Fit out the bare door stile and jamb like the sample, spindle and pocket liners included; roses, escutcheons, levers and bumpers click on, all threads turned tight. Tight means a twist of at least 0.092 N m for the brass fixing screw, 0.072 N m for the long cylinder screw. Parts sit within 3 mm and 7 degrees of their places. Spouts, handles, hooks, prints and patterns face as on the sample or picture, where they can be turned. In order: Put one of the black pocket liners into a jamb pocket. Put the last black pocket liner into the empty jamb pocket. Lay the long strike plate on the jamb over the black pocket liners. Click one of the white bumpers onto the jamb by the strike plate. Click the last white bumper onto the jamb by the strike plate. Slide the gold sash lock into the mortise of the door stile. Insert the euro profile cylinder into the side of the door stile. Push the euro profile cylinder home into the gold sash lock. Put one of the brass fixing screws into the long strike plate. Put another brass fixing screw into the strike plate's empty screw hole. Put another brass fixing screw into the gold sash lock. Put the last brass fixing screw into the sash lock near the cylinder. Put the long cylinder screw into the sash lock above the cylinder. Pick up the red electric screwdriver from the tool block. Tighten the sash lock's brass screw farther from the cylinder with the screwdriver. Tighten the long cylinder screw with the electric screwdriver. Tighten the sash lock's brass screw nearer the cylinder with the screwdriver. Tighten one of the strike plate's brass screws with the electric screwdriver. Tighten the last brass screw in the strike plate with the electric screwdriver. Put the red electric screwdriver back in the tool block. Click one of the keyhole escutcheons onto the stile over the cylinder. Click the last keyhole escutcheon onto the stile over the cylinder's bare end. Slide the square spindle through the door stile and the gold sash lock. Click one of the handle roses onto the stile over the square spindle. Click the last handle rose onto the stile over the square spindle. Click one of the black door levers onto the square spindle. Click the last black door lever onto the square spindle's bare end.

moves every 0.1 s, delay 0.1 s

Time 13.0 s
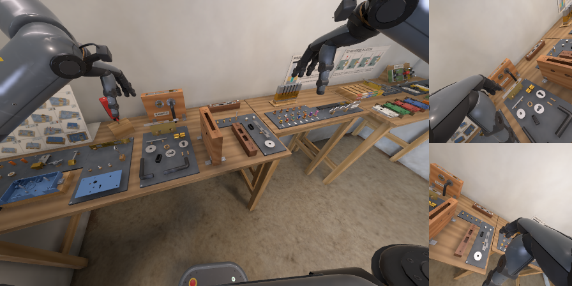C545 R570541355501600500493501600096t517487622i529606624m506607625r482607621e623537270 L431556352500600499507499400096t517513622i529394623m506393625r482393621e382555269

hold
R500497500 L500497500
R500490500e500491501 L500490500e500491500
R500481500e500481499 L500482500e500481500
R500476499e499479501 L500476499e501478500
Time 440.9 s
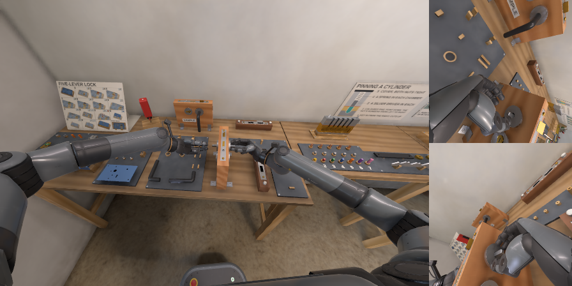C545 R525622368400503506507526596031t516521624i525567625m506569625r486543556e614589269 L490622370600501498500413450037t517480623i526426624m506427625r487460567e397562289

R494499500
R493499500
R491499500
R489500500499499500500
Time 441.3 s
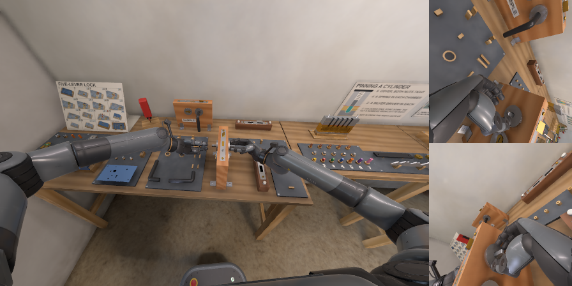C545 R524622369400503506507526596031t516520624i525566625m506568625r486543556e613589270 L489622370600501498500413450037t517480623i526426624m506427625r487460567e397562289

R488500500 L497500500
R488500499
R488500499
hold
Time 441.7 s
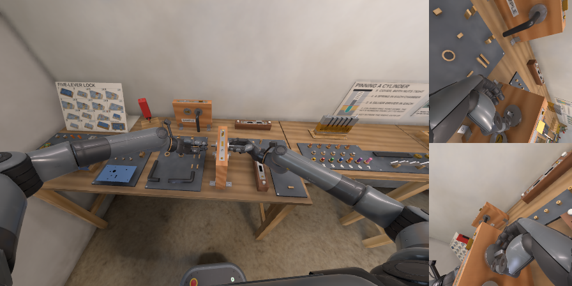C545 R523622369400503506507526596031t516520624i525566624m506568624r486543556e613588271 L489622370600502498500413450037t517480623i526426624m506427625r487460567e396562289

L496501500
R491500499t502518496i499493499m500494498r500500501
R497500499t502511498i500499500m500499499r500499504 L497500501
R502500499t501503499i501506500m500504500r500500507 L498500501
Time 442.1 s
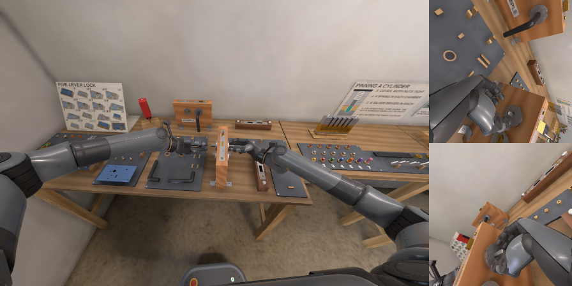C545 R523622369400503506506526596031t516520624i525566624m506568624r486543557e613588271 L489622370600501498500413450037t517480623i526426624m506427625r487460567e396562289

R508500498t501499499i501508500m500506500r500498509e503499494
R516500499i501509500m500506500 L501500500
R525500499t501498500i500505500 L503500500
R525501498500501500500i500501500m500501500 L504500500
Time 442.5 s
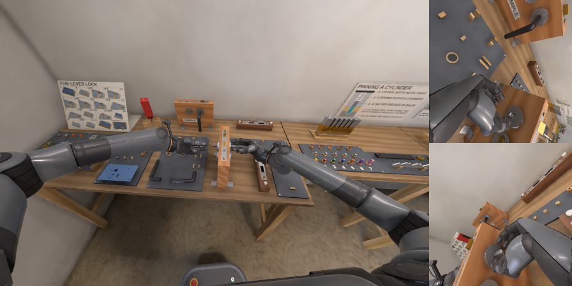C545 R527622368400503506506527596035t517521623i526572624m506572624r487541565e615588268 L489623370600501498500413450037t517480623i526426624m506427625r487460567e398562289

R519500498
R510499499
hold
R500500500 L499500500
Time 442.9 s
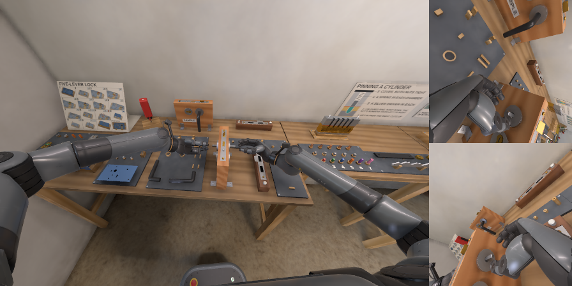C545 R535622368400504506507526596039t517519623i526574624m506574624r487540566e616589263 L490622370600501498500413450037t517480623i526426624m506427625r487460567e397562289

L499500500
L499500500
R499500500500499500500
L499500500
hold
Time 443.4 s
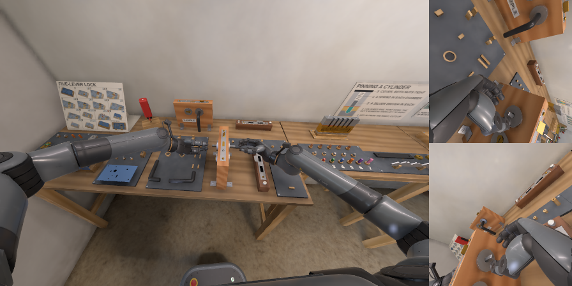C545 R536622368400503506507527596039t517519623i526574624m506574624r487540567e616589263 L490623370600501498500413450037t517480623i526426624m506427625r487460567e397562289

hold
L498500500502502500500t500499500m500501500
L495500499504504501500t501494499i500502500m500503499r500500499
L492501499507507502500t500499500i500500501m500501500r500500499
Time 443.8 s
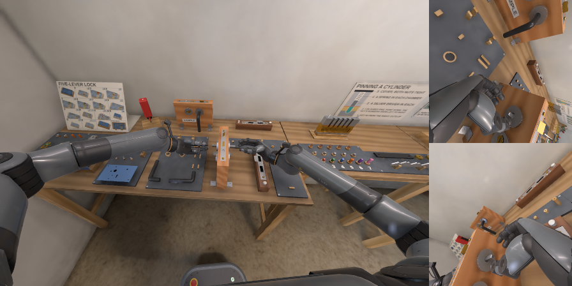C545 R535622368400503506506527596039t517519623i526574624m506574624r487540567e616589263 L489623370600501497500414449037t517480623i526426624m506427625r487460567e397563289

L489502500509509502500t501493499i500503500m500503499
L487503500511511502500t500502500i500501500m500499500r500500501
L486503499512513502500t500502501r500500501
L486503499513513503500
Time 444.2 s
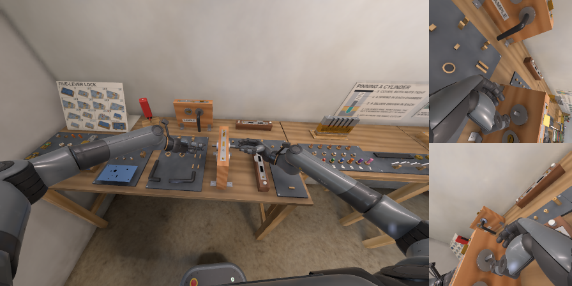C545 R535622368400504506506527596039t517519623i526574624m506574624r487540567e616589264 L485624369599505485495421439030t517475623i526428625m506429624r487460566e397568287

L486503500513513503500
L486503500513513503500
L486502499513513503500
L486502499513513503500
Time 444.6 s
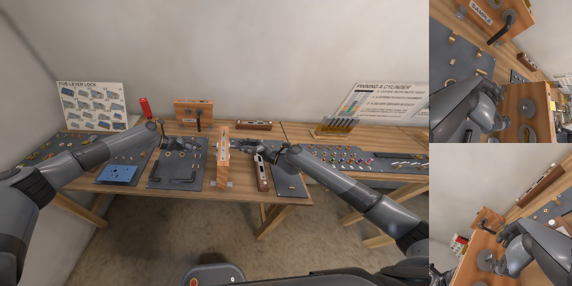C545 R535622368400504506506527596039t517519623i526574624m506574624r487540567e616589264 L479625368594514468485433427035t517479624i526428625m506428624r487460567e398572286

L487503499513513502500
L486502499513513502500
L487502499513513503500
L486502499513513503500
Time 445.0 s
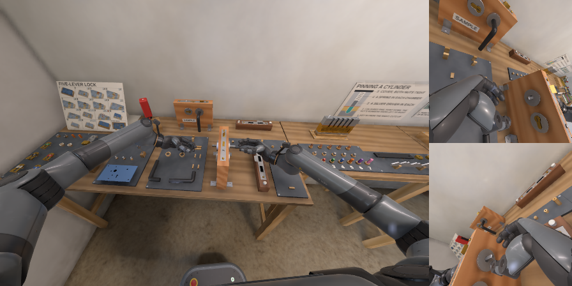C545 R535622368400504506506527596039t517519623i526574624m506574624r487540567e616589264 L473627367585525454472448419035t517479624i526428625m506428624r487460567e400575287

L487502499513513503500e506498506
L487502498513513503500
L486502498513513503500
L486503498513513503500
